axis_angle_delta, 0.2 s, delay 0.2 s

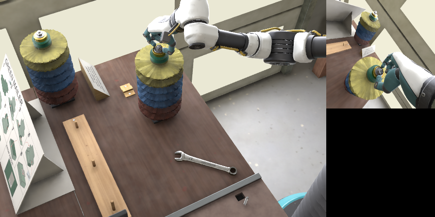R 476 -615 319, 0 -1 -100, 45 -89 1, 14, tips 18 26 107, 17 68 108, 7 43 69, -10 40 61, -21 39 55. Base. Camera 865 201 1242, -26 -53 -81, -90 44 0

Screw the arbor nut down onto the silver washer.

position: 0.2 -0.1 0.1; rotation: 0.01 0.00 1.00 43.0; gripper: 1.3; thumb: 0.0 0.1 0.0; index: 0.0 -0.1 0.0; middle: -0.1 0.0 0.3; ring: 0.0 0.0 0.5; little: 0.1 0.0 0.3
base: 0.0 0.0 0.0
